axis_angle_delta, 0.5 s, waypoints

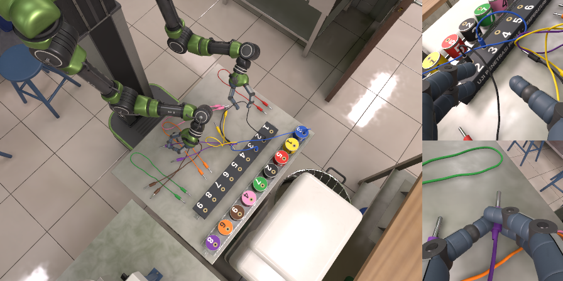R 432 -144 50, -53 -60 -60, -84 45 30, 0, tips 0 -8 143, 12 -1 143, -12 15 147. L 577 194 143, 71 -53 -47, -71 -56 -43, 37, tips 0 27 145, 12 -26 146, -12 -26 146. Base. Camera 855 -362 1369, -21 26 -94, 76 65 1

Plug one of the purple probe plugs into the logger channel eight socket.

right position: -7.9 -4.0 5.3; rotation: 0.12 -0.77 0.63 9.8; thumb: 0.0 1.8 -1.0; index: 0.0 -1.0 -0.5; middle: 0.0 -2.3 -1.0
left position: 0.0 -0.1 0.0; gripper: 3.7; thumb: 0.0 0.1 0.0; index: 0.0 0.0 0.0; middle: 0.0 -0.1 0.0
base: 0.1 -0.1 0.0
